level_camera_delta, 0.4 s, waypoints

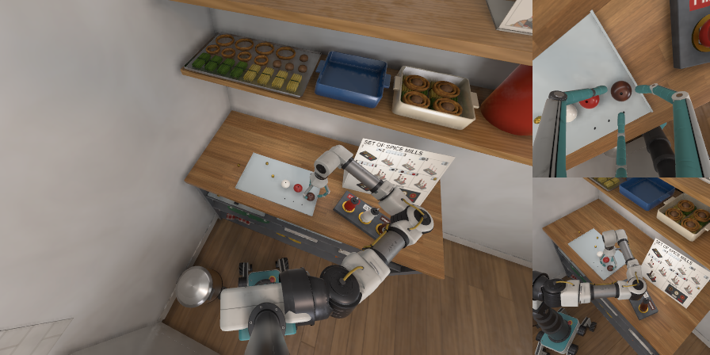R 240 944 425, 0 100 0, 10 0 -99, 62, tips 0 -37 199, 33 19 199, -33 19 199. Base. Camera 1011, 0 87 48, 100 0 0

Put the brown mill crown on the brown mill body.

R500539500500500500501t500500500i500500500m500500500 B500500500
